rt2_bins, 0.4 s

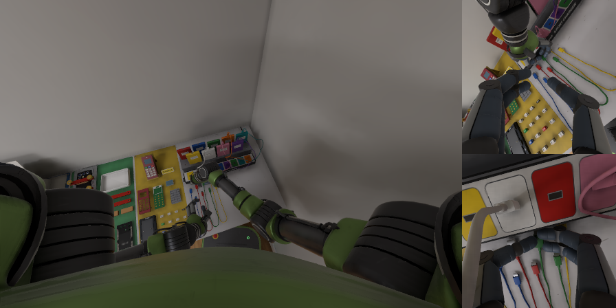R 406 178 8, 15 -4 -99, 21 -98 7, 3, tips 0 -11 128, 12 6 129, -12 12 130. L 245 155 165, 77 13 -63, -37 -71 -60, 26, tips 0 22 145, 12 -21 147, -12 -21 147. Base. Head 3 62. Camera 96 6 953, 47 2 -88, 5 -100 0

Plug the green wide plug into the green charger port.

0 127 128 133 128 128 128 252 128 128 128 128 128 128 128 128 128 128 128 128 128 128 128 202 128 128 128 128 128 128 128 128 128 128 128 128 128 128
